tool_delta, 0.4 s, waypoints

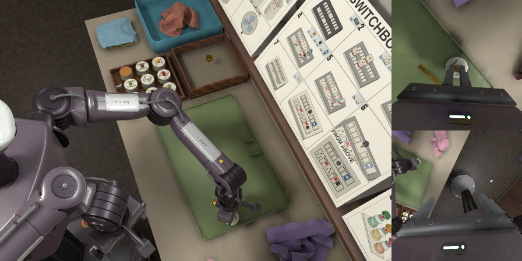R -145 836 200, 0 100 0, -58 0 -81, 110. L 141 1300 383, 13 99 -6, -41 0 -91, 13. Base. Camera 1327, 1 87 49, 100 -1 0

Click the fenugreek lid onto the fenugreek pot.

R500500500 L484489479500500500487 B500500500
